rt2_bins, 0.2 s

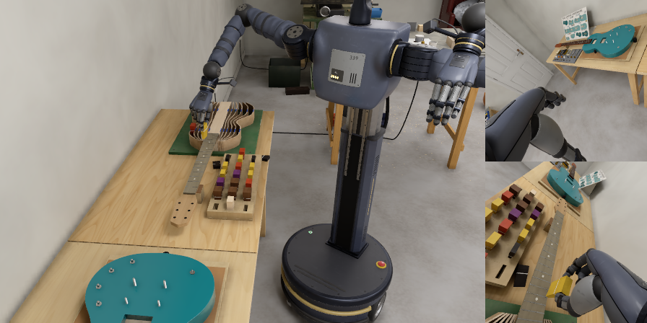R 351 -483 157, 3 -8 -100, 95 31 0, 15, tips 15 26 124, 15 67 125, 7 45 63, -10 42 56, -22 42 51. L 399 381 463, 0 0 -100, -100 0 0, 96, tips 15 12 123, 21 -106 124, 4 -106 125, -13 -107 122, -28 -104 102. Base. Camera 1393 580 877, -66 -55 -52, -63 78 -3

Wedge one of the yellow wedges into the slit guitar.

0 114 106 129 128 128 140 254 128 128 128 128 128 128 128 128 128 128 128 128 128 128 128 128 128 128 128 128 128 0 128 128 128 128 128 128 128 128 128 128 128 128 128 128 128 128 128 128
